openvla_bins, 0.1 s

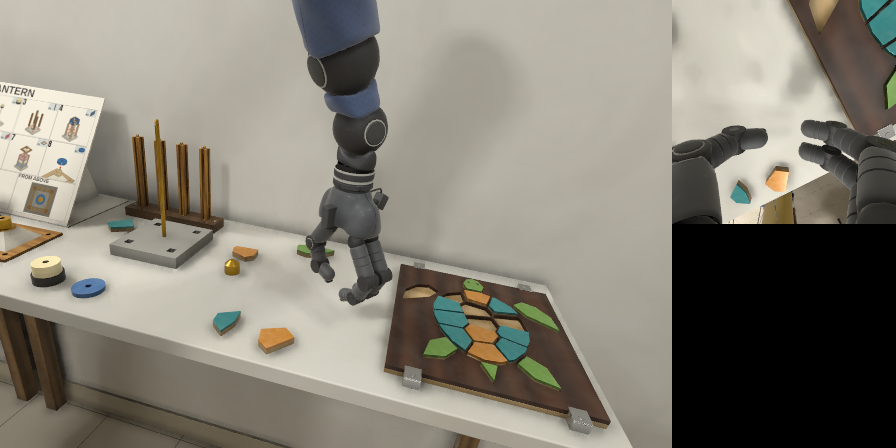R 6 105 642, -11 91 40, 65 37 -66, 37, tips 0 -31 159, 15 29 160, -15 29 160. Base. Camera 409, 11 -91 -39

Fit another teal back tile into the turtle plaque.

107 128 123 130 109 120 62 128 128 128 128 128 128 128 128 128 128 128 128
